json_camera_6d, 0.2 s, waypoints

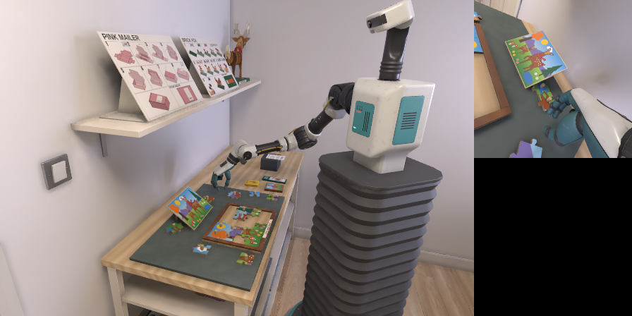R -78 147 1488, -1 93 38, -97 9 -24, 21, tips 15 29 125, 24 65 125, 7 65 125, -9 40 66, -21 39 60. Base. Camera 742, 1 -93 -36
{"arm": {"position": [-0.078, 0.147, 1.488], "rotation": [0.259, 0.368, -0.893, -0.966, 0.085, -0.245], "gripper": 0.021, "thumb": [0.015, 0.029, 0.125], "index": [0.024, 0.065, 0.125], "middle": [0.007, 0.065, 0.125], "ring": [-0.009, 0.040, 0.066], "little": [-0.021, 0.039, 0.060]}, "base": [0.000, 0.000, 0.000]}

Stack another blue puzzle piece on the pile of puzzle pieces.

{"arm": {"position": [-0.034, 0.143, 1.504], "rotation": [0.113, 0.361, -0.926, -0.993, 0.024, -0.112], "gripper": 0.021, "thumb": [0.015, 0.029, 0.125], "index": [0.023, 0.065, 0.125], "middle": [0.007, 0.065, 0.125], "ring": [-0.009, 0.040, 0.066], "little": [-0.021, 0.039, 0.060]}, "base": [0.000, 0.000, 0.000]}
